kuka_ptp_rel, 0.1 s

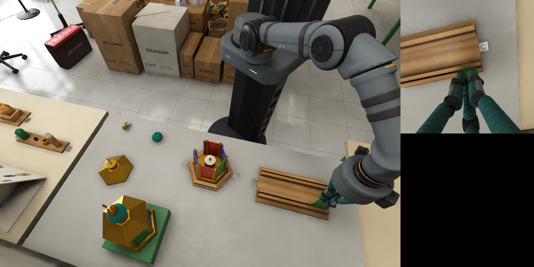R joints -44 -24 57 63 -19 71 -13, 349 556 84, -1 0 -100, -88 48 1, 7. Torso joints 777. Base. Camera 737 443 718, -37 -42 -83, -73 69 -2

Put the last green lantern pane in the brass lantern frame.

PTP_REL {A1 -0.08, A2 0.11, A3 -0.30, A4 -0.12, A5 -0.16, A6 0.51, A7 -0.21}
GRIP(0.0)
